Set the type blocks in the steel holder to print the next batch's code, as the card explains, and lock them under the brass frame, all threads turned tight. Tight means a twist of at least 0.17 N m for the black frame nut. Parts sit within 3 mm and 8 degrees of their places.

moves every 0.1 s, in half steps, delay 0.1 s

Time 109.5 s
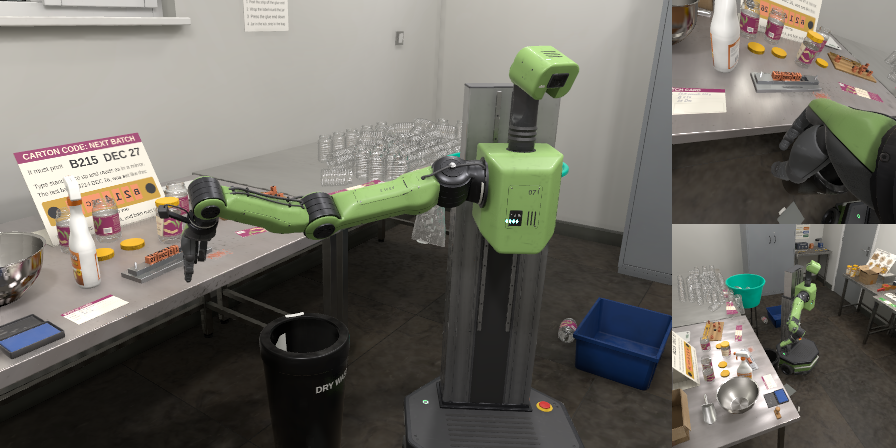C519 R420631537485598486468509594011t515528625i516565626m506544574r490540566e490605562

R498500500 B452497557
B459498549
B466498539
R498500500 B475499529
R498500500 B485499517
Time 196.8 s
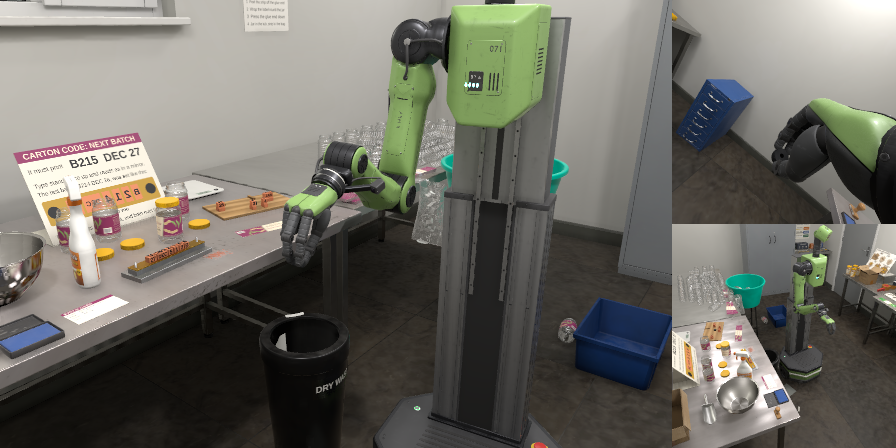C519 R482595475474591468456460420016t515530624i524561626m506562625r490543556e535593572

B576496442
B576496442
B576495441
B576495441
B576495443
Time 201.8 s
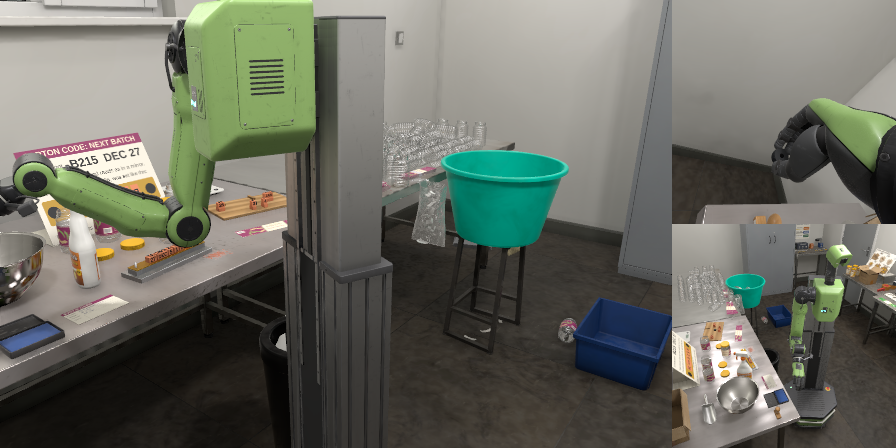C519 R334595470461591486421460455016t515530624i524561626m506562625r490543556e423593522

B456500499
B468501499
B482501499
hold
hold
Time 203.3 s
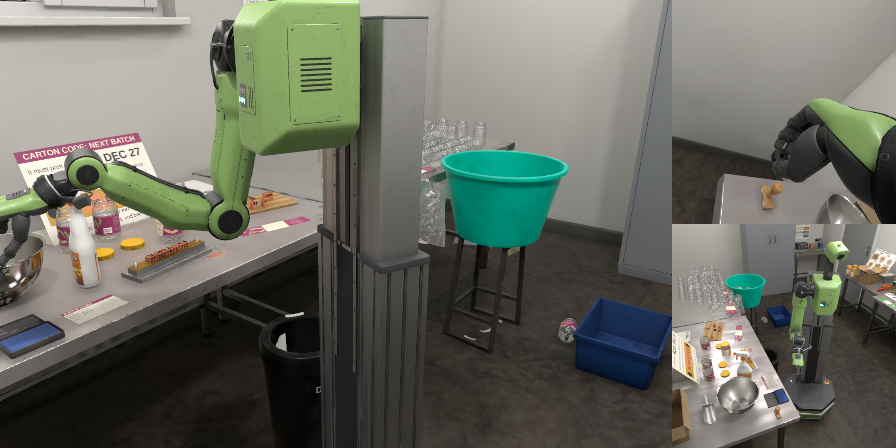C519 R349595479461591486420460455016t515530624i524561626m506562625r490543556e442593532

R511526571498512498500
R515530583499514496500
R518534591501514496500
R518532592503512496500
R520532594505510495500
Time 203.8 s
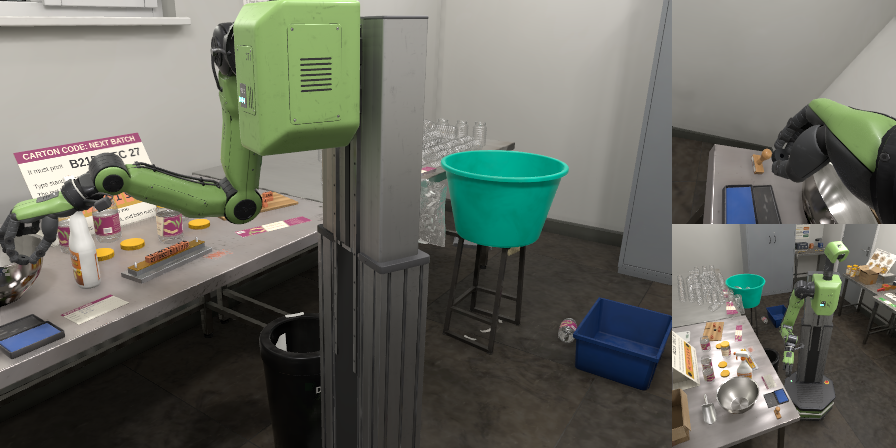C519 R353603499463592490415462464016t515530624i524561626m506562625r490543556e446592554

R522530594507508495500
R522528594509506493500
R522526594511506493500
R524524594513504490500
R524524592515504488500
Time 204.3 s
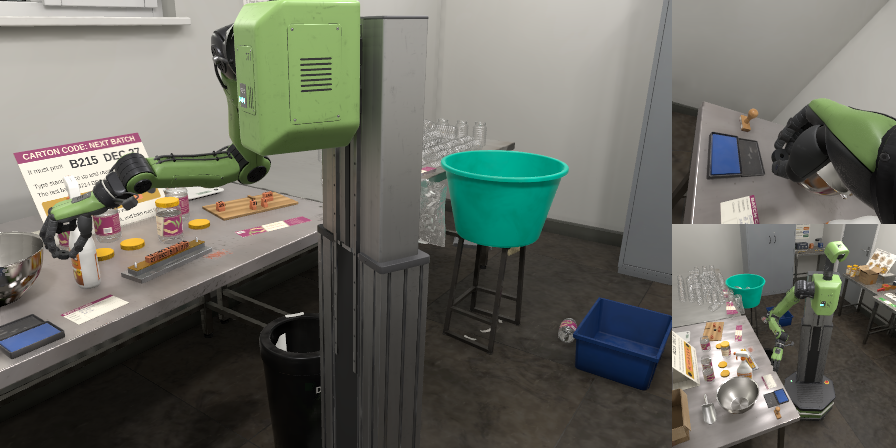C519 R359611525468595500410470467016t515530624i524561626m506562625r490543556e447577585

R524524592515502488500
R526524593516502486500
R526526593518504484500
R524526594516506482500
R524528594514508480500
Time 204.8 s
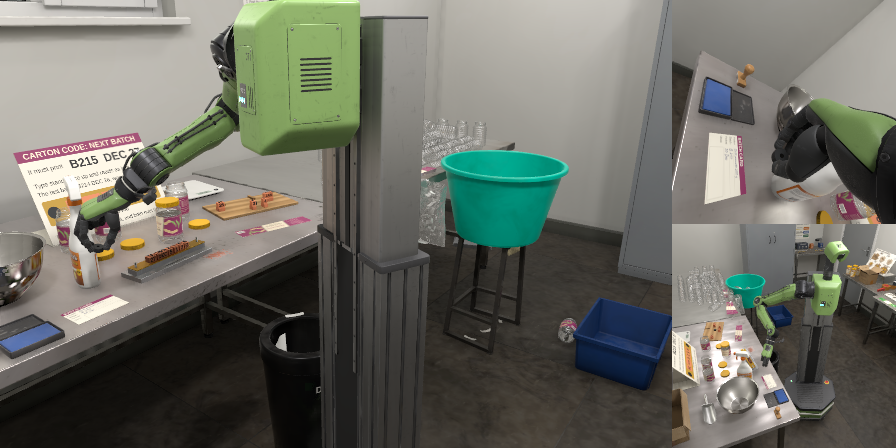C519 R366617551481597514407486467016t515530624i524561626m506562625r490543556e439549607

R522532592512512480500
R521534586506520483500
R518534578498528486500
R515532567491532489500
R511528551487532494500
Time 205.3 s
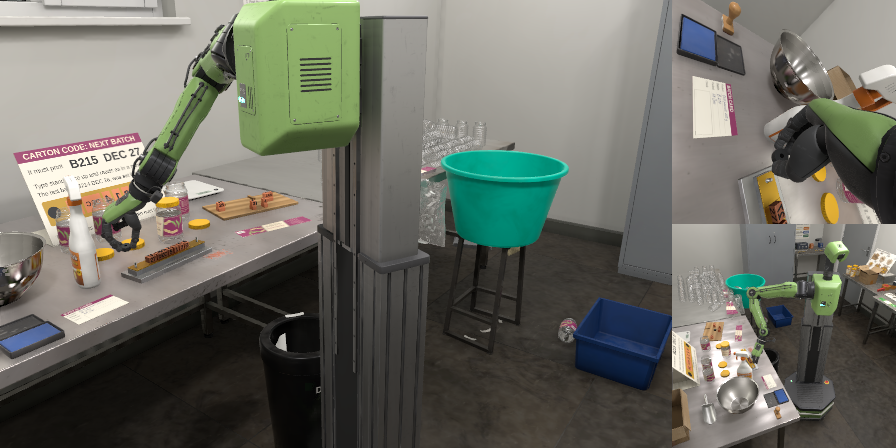C519 R371627574499598520401502483016t515530624i524561626m506562625r490543556e426526611

R509524537484530498500
R507522527484528500500
R505518520486524502500
R504514514488520503500
R503512508492514501500
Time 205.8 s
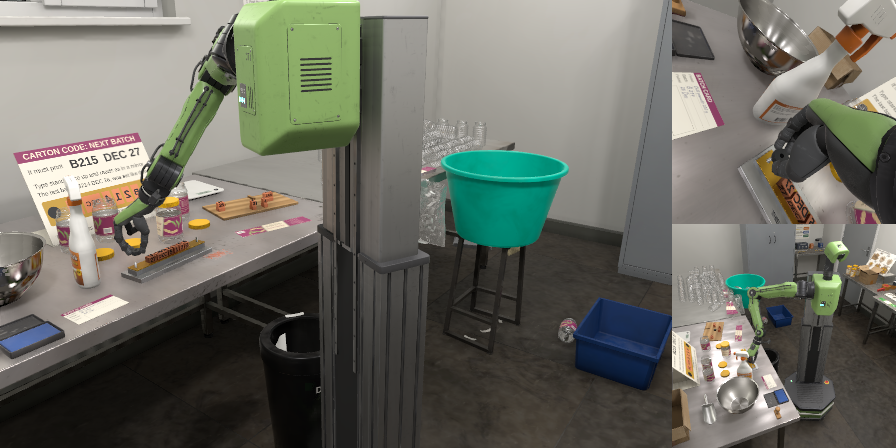C519 R373633582503600505400503508016t515530624i524561626m506562625r490543556e429527612

R501508504494508501500
R498504502496504501500
Rt503519494
hold
hold
R498502500502502502500
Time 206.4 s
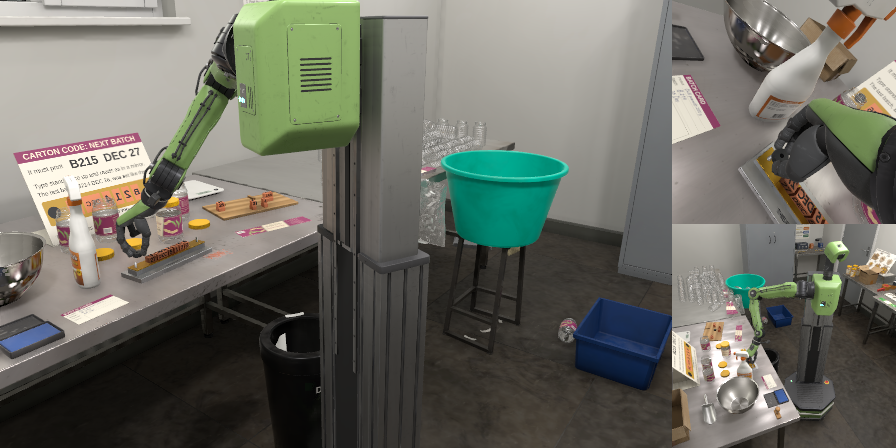C519 R373634583502600501401502514016t515530624i524561626m506562625r490543556e432530613

R494506501503504506500
R494510499
R496510497501502504500
R496508497
R496506499500500502500
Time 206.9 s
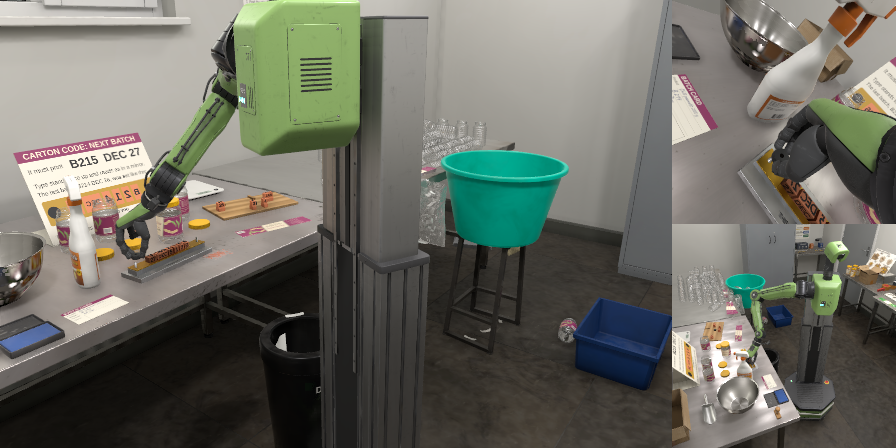C519 R372636583499600502401499516016t515530624i524561626m506562625r490543556e437536612

R498504498500500502500
R498504498
hold
R500500498
hold
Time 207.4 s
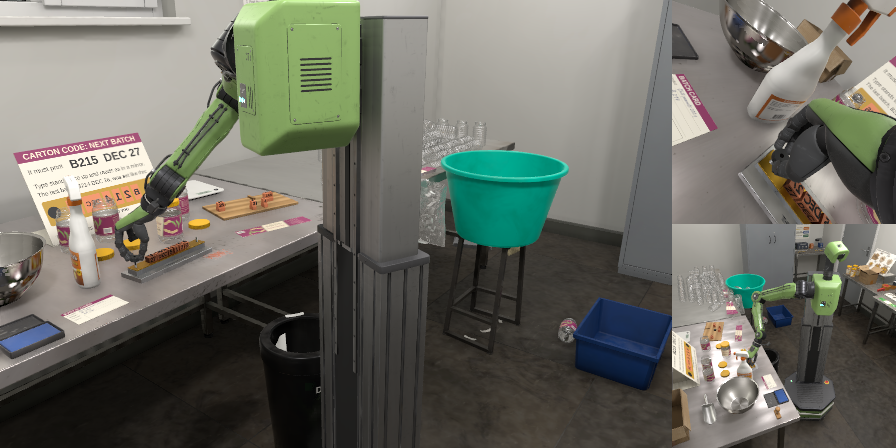C519 R371637582498600502401498516016t515530624i524561626m506562625r490543556e440540612

hold
R500502500
R500504500
R500506498
R500506498
R500506500500498500500
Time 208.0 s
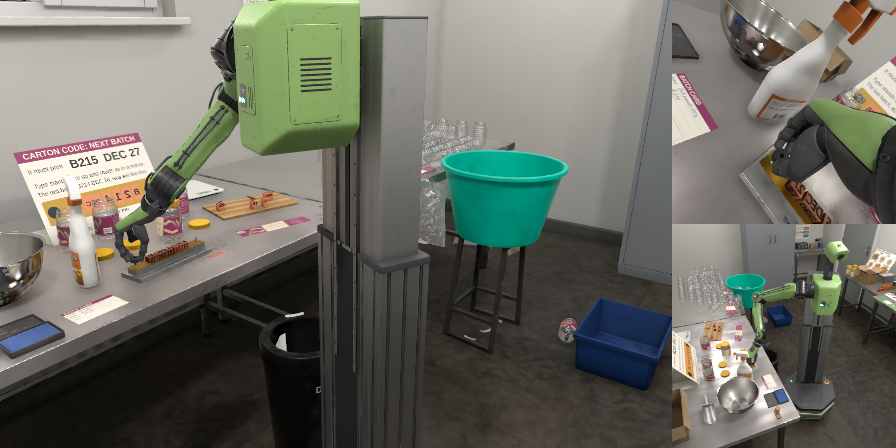C519 R371638582498600502401498516016t515530624i524561626m506562625r490543556e441541611

R500506500
R498506500500498500500
R498504500
hold
hold
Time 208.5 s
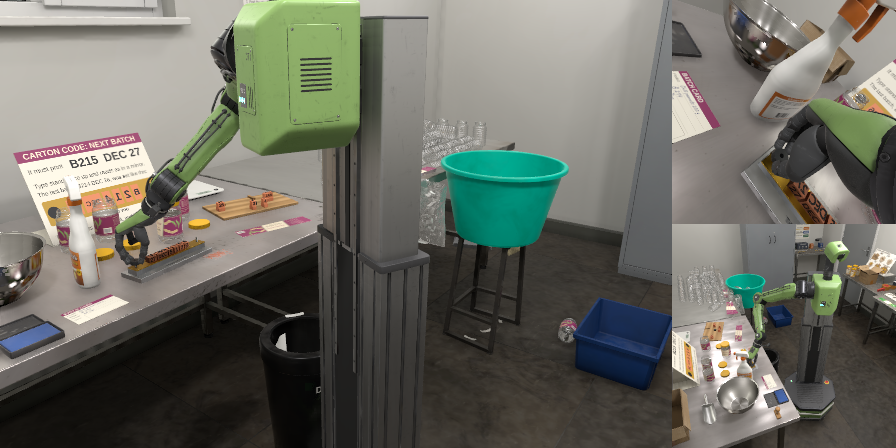C519 R371639582498600502401497515016t515530625i524561626m506562625r490543556e442543611

R500504500500498500500
R500508500500496500500
R500508500500496500500
R498506500
R498502500500508502500
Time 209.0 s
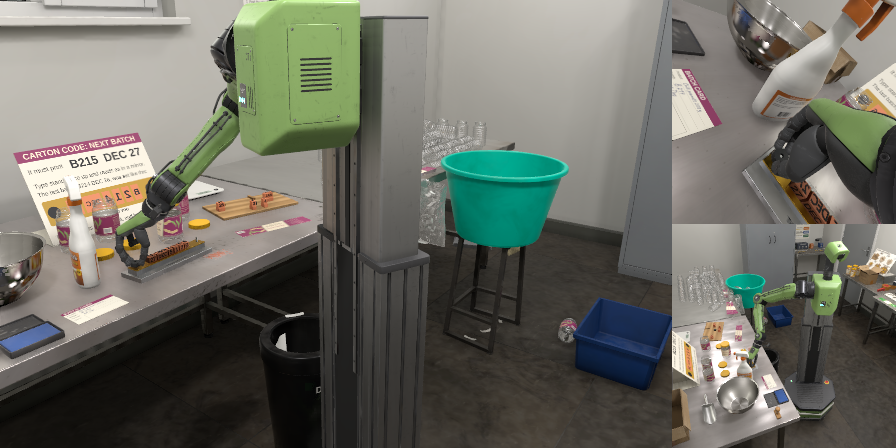C519 R372641582497600502401497513016t515530624i524561626m506562625r490543556e443545610

R498502502500520502500
R498502502498536502500
R500502500498550502500
R500502500501568504500
R500502500501580504500
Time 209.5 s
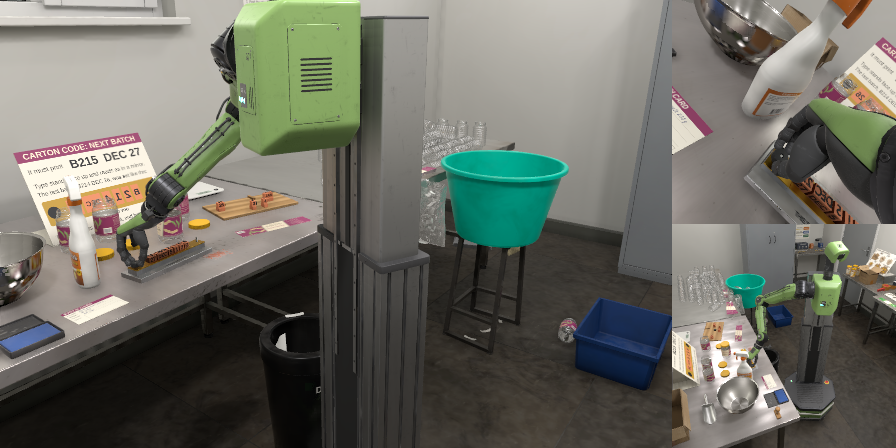C519 R372641582496600502407496536016t515530624i524561626m506562625r490543556e446551608

R500502500501586504500
R498500500499586504500
R500500502499586506500
R500500502499586508500
R502500500498586514500
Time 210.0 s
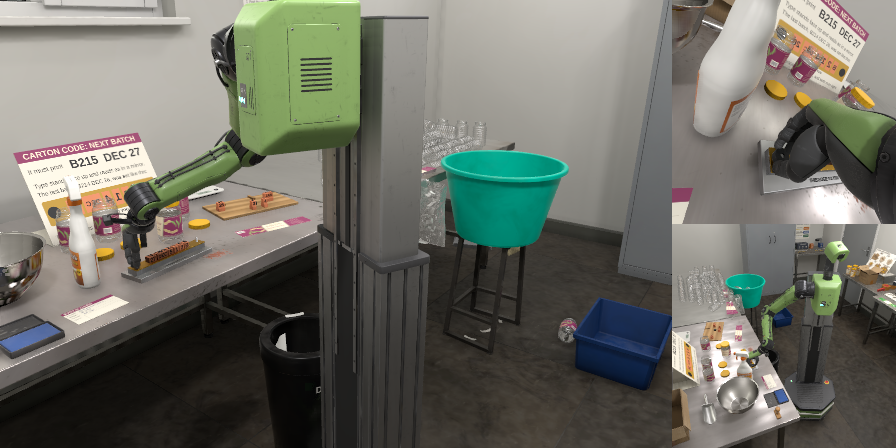C519 R372641582494600504458494591016t514531624i524561626m506563625r490543556e446570593

R502500500499582520500
R502500500501568522500
R502500500503552520500
R502500500502530512500
Rt505517494
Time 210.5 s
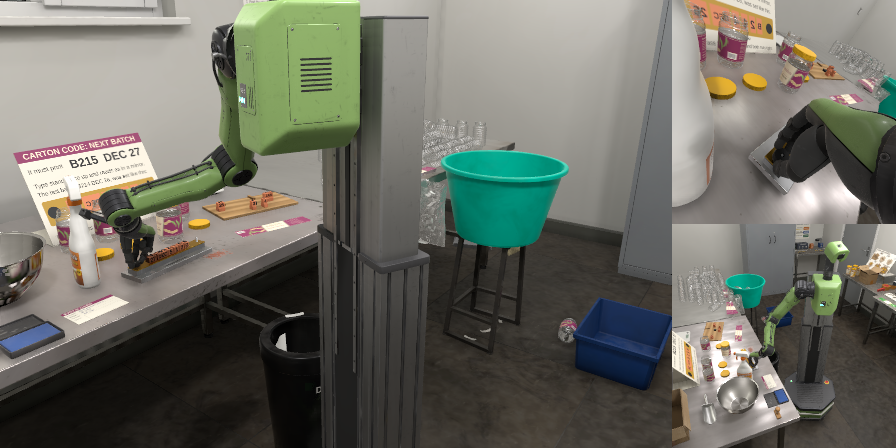C519 R372641581482598510524494597016t514531624i524561626m506563625r490543556e439578581

hold
hold
R500498502499490496500t502509498i499493498m500497499
R500498502501474490500t499500500i500499500m500500501
R498496502500446482500t499499500i500501500m500502500
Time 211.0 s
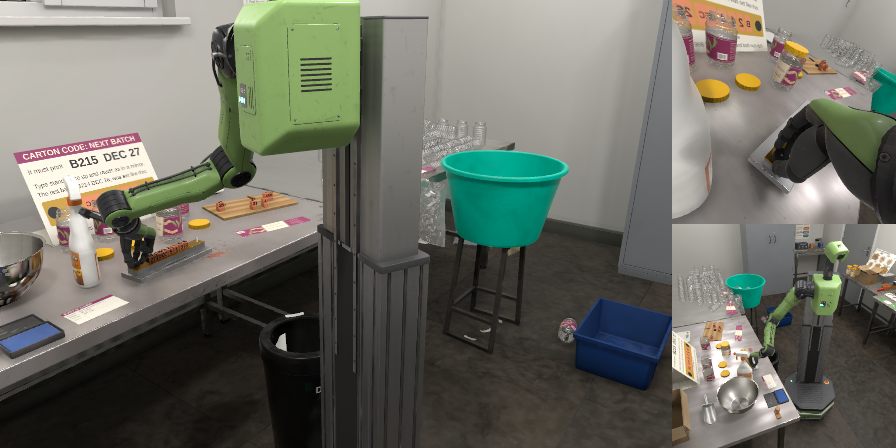C519 R372641582482598511525494597016t515531624i524562626m506563625r490543556e439578581

R496496502501418476500t499498500i500503500m500503500
R496498502503404477500t499497500i500503500m500504500
R500500502504400483500i500502500
R502502500503398492500m500500499
R502502500499398496500m500499500
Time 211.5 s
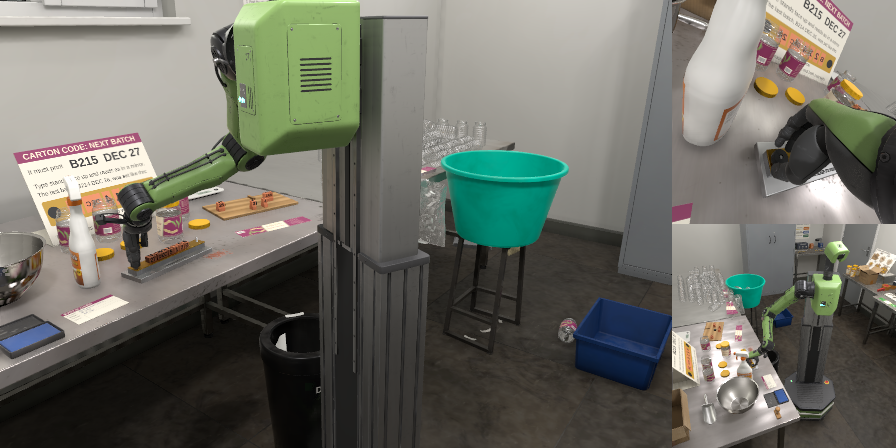C519 R371641582495600505454493589025t515526624i524565626m506567625r490543556e446569594

R500500500498398496500m500499500
R500500498497398494500t500501500i499502499r500498504
R500502498501398494500r500497506
R500500498503398496500t501501500r500498508
R500500498510398501500
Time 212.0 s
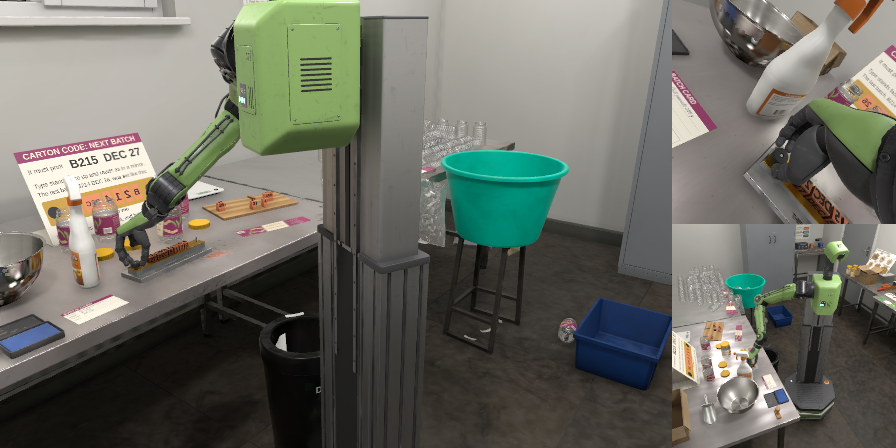C519 R372641582497600502401497514024t514527624i524567626m506566625r490541559e444545610

R502500500515402508500i500499500r500500504
R504502501516414516500i500499500
R506502501514430518500
R504500499510460513500
hold
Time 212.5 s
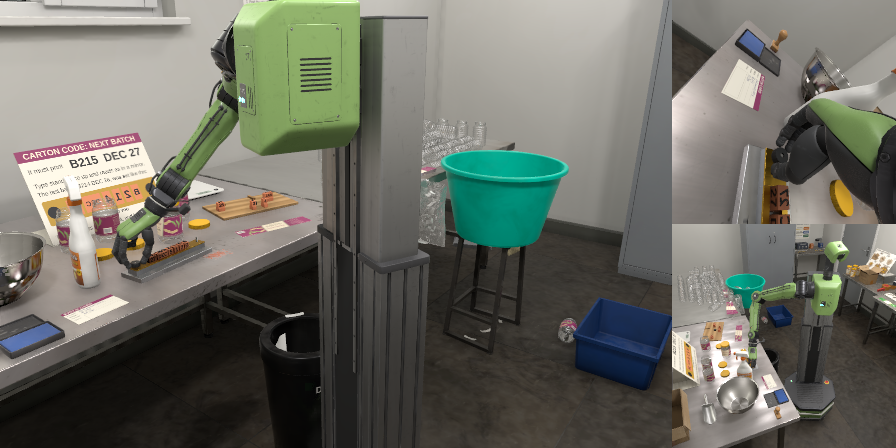C519 R372641582484598509424493436024t515527624i523566625m506566625r490540565e440539612

hold
R500500500500500500500
hold
hold
R500500500498504498500t500504500i500496500m500496500
R500500500498510496500t500505500i500495500
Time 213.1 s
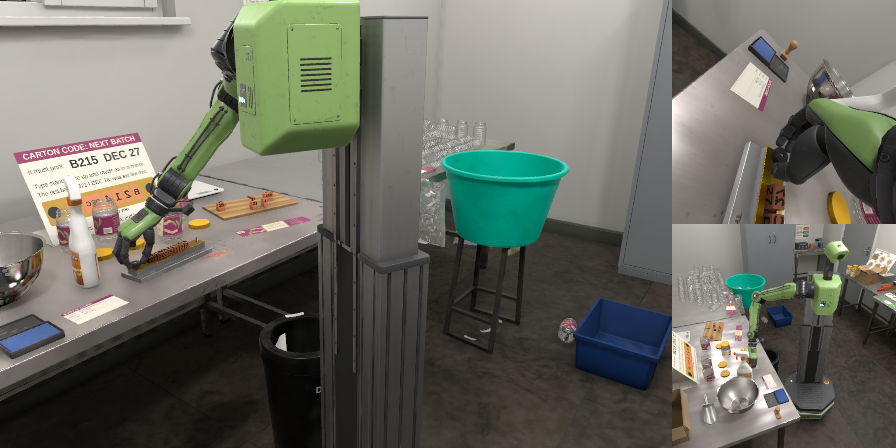C519 R372641582481598510428493431024t515527624i523566625m506566625r490540565e440539612

R498500500493526491500t500505500i500495500m500495500
R498500500488546487500t500503499i500498499m500499499
R496502501486570486500t502510497i499496498m500496498r500501498
R496502501484586488500t503516495i499493498m500493497r500500497
R498500500485594494500t503517495i499493498r500500497
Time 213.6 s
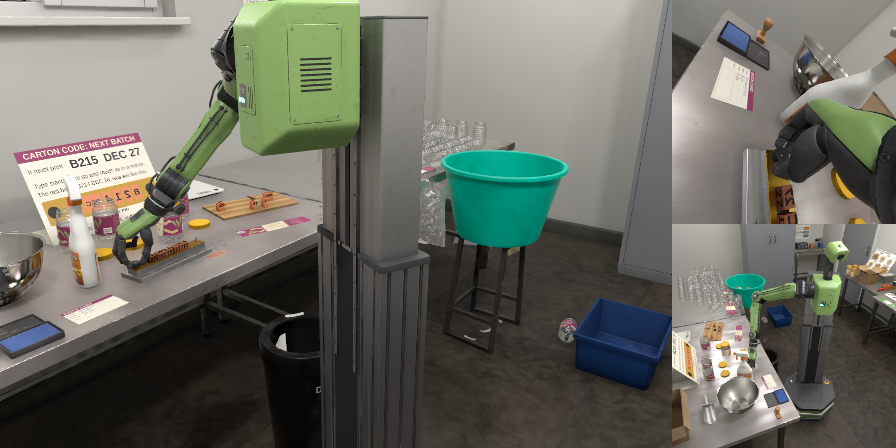C519 R372641582493600506409496460018t514530624i524563625m506564625r490540565e440540612

R500498500490596499500i499492498m500492497r500500497
R500498500497598504500t503517495r500500497
R500500500501598506500
R500498500501598504500r500501497
R498498500501598504500
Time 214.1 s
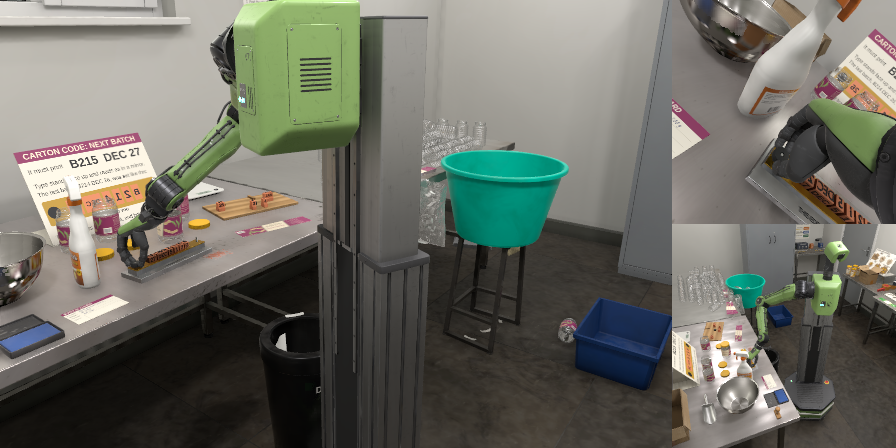C519 R372641582496600502412496547017t514531624i524562625m506563625r490540560e447554606

R498498500501598504500
R500498500499596506500r500501498
R500498502498596514500
R502498502499592520500
R502496502501578522500t505516495i498492497r500501499
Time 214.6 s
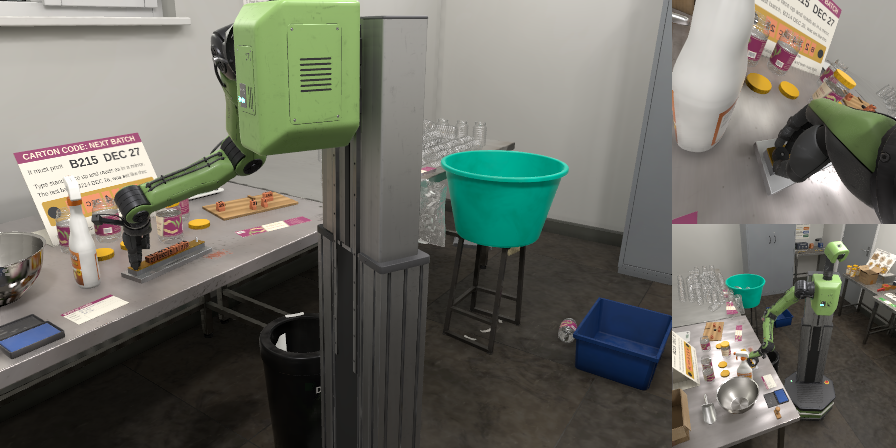C519 R372641582492600505482494598016t514531624i524563625m506563625r490542557e443574588

R502496502503562520500
R502496502502536514500
hold
hold
hold
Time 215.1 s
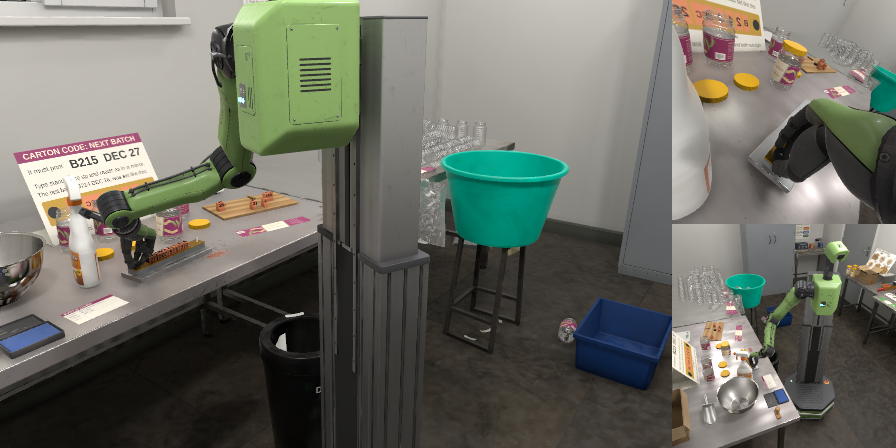C519 R372641581481598511529494596017t515531624i524563625m506563625r490543556e439579581

R498498502499488496500t502509498i499496499m500497499
R498496502500474488500t500501500i500501500m500501500
R496496502499444480500t500499500i500502500m500502500
R496496502501416476500t500498500i500503500m500503500
R498496502501404480500
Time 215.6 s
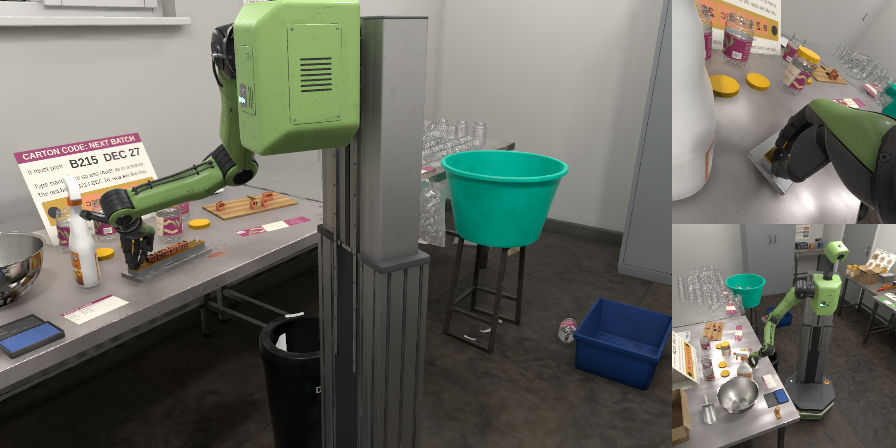C519 R372641582487599508507493599020t515528625i524564625m506564625r490543556e441577584

R500500502504400483500m500501500
R502502500503398490500
R502502500501396494500t499501499
R502502500498396496500
R502502500497398494500
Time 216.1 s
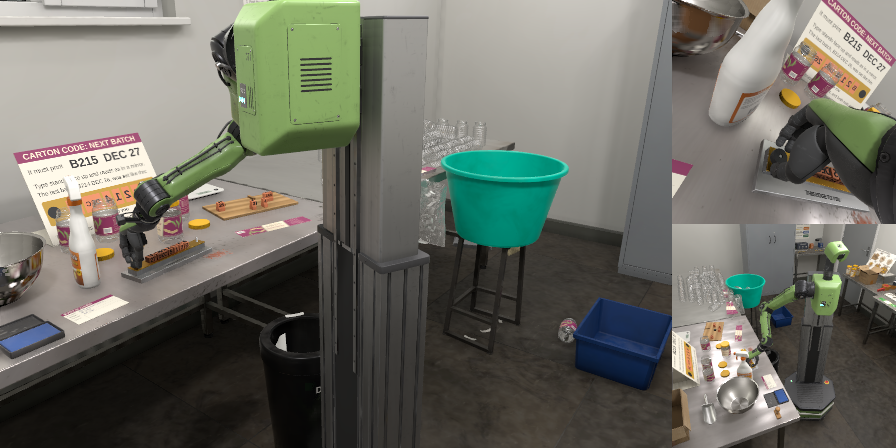C519 R372641582496600504425494565024t516527625i524566625m506566625r490543556e447560602

R500502500499398494500
R500502498503398496500
R502502498510398501500r500499502
R504500499515400508500
R506500499516412516500r500499502
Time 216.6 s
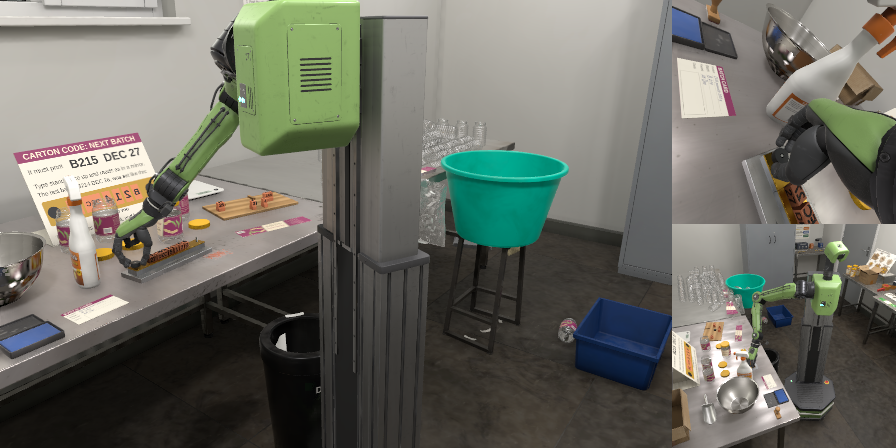C519 R372641582496600504403497477024t515527624i524566625m506566625r490543556e441540612

R506502499514430518500r500499502
R504502499510460513500
Rr500499503
R500500500r500499504
Rm500501501r500499505
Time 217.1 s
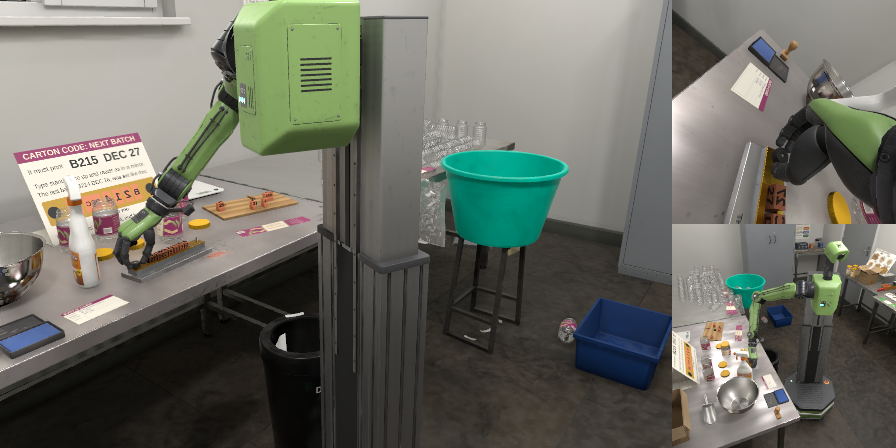C519 R372641582481598509428493431023t515527624i524566625m506566625r490541560e440540612

Rt500503501i500495500m500497501r500500505
R500500500500504498500m500496501
R500500500498510496500t500504500i500494500m500494500
R498500500493526491500i500498499m500498499
R496500502488546487500t501510497i499496498m500495497r500500498
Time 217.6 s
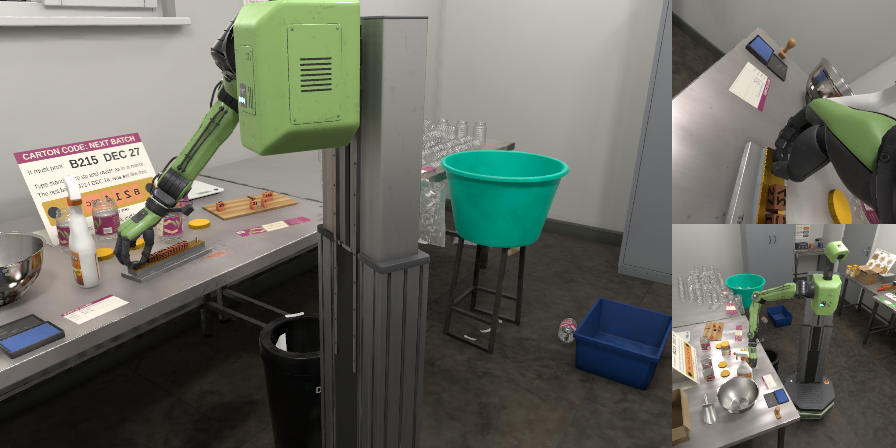C519 R372641582483598509425493434019t515529625i524563626m506564626r490540566e440539612

R496502502486568486500t502516495i499493497m499493496r500500497
R496500501484586488500t502518494i498491497m499491496
R498500500487594494500r500500497
R500500500490596499500r500500497
R500498502495598505500
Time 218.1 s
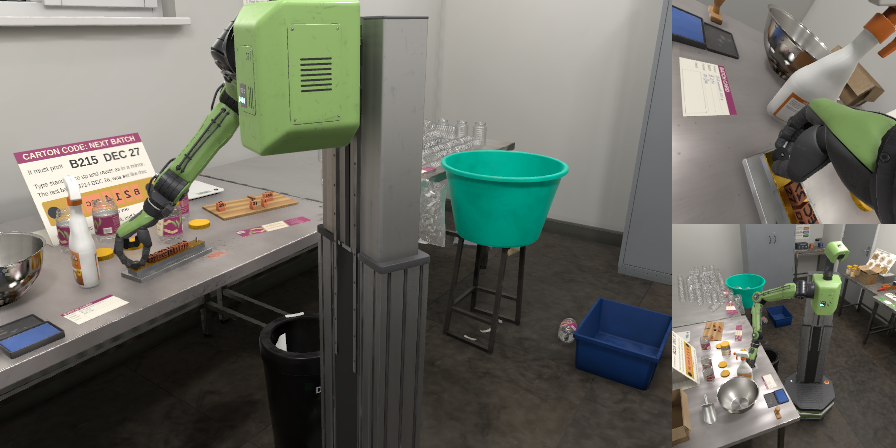C519 R372641582497600502400498494016t515531624i524562625m506562625r490541563e442543611

R500498500499598506500r500500497
R500498500502598504500
R500498500502598504500
R500498502501598504500m500493498r500501498
R500498502499596508500
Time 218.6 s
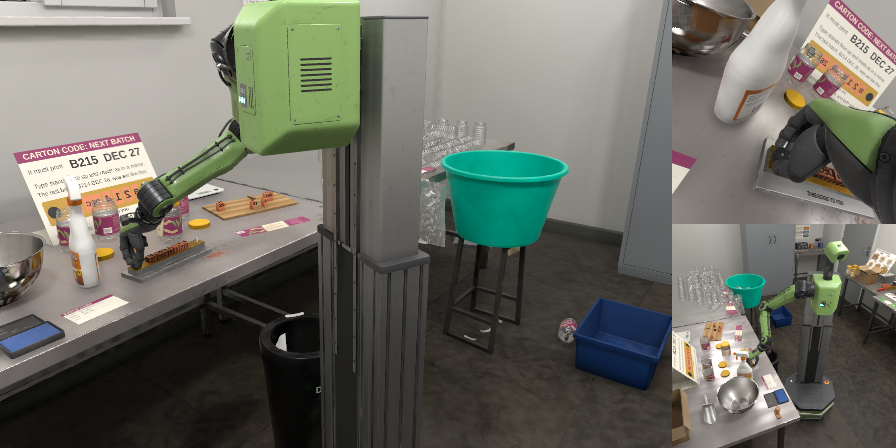C519 R372641582495600503434495575016t515531624i523563625m506562625r490541559e448564599

R502496502498596514500
R502498502500592518500m500492497r500501498
R504498501501580522500
R504496499503560522500
R502496500502534514500
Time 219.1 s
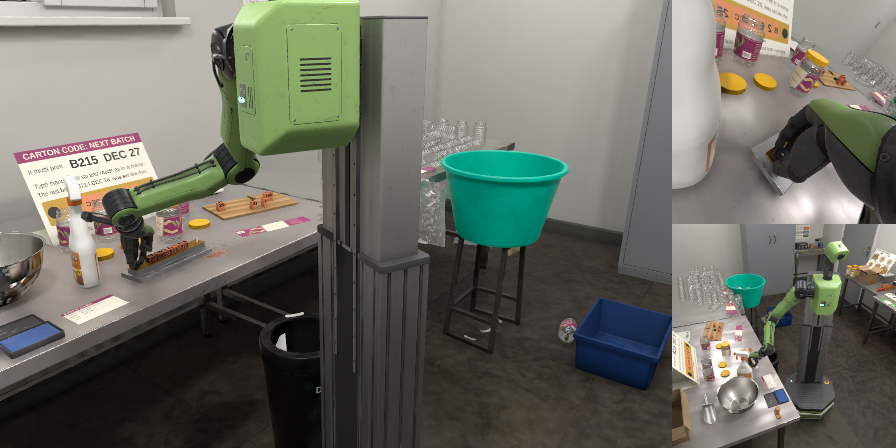C519 R372641582486599508513494599016t514531624i523563625m506563625r490542556e440577583

hold
hold
R500498502499488496500t502513496i499493498m500495498r500501500
R500496502501474490500t501504499i500498499m500498499r500501500
R498494502500446482500t500499500i500501500m500501500r500499500
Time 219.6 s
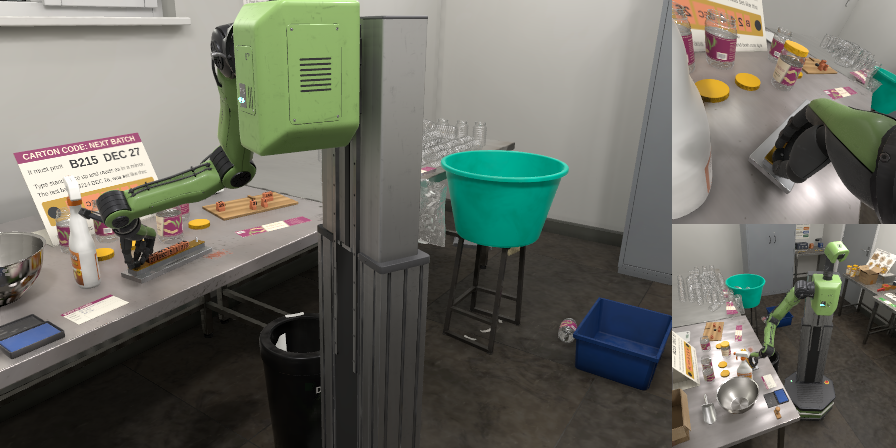C519 R372641582482598511525494597017t514530624i523562625m506562625r490543556e439578581

R496496502501418476500t499498500i500502500m500503500r500499500
R498496502503402477500i500503500m500503500
R502500500504398483500
R502502500503398492500
R502502500499398496500
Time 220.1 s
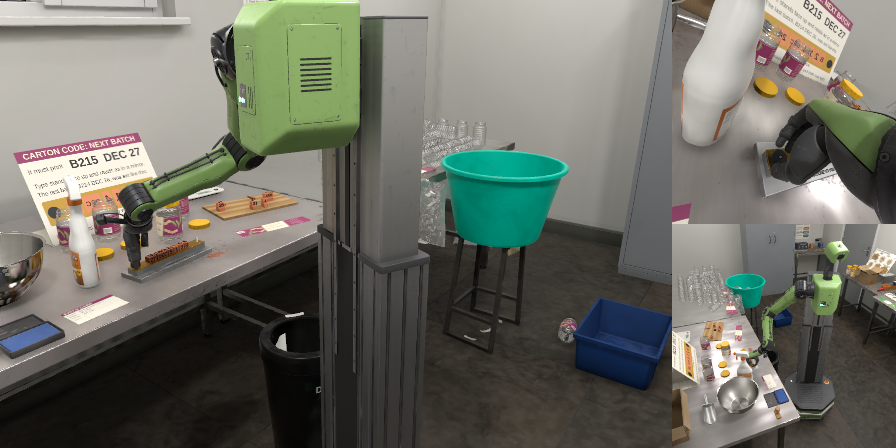C519 R372641582495600505454493588023t515527624i524565625m506565625r490542556e446569594

R502502500498398496500
R500502498497398494500
R500502498501398494500
R500502498505398495500
R502502498510398501500m500501500r500499505
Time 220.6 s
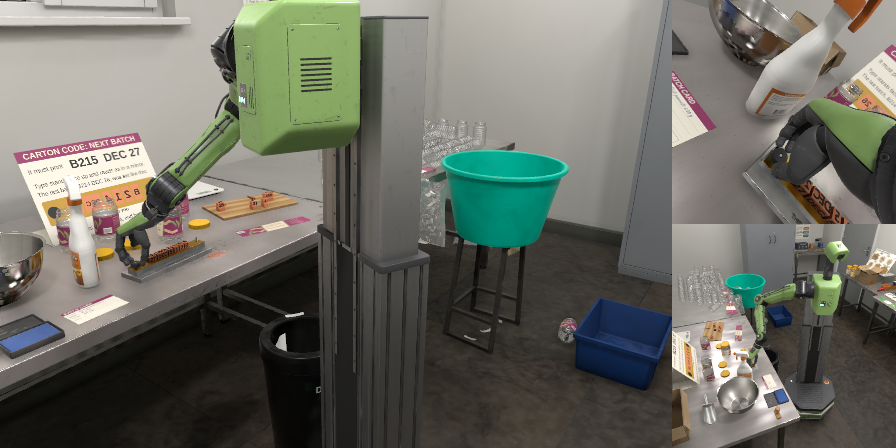C519 R372641582497600502401497514023t514527624i524566625m506565625r490542556e444545610

R504500499513402508500i500501500
R506500499516414516500r500499505
R506502499514430518500t501500500r500499505
R504502499510460513500
R502500500503486506500r500500503
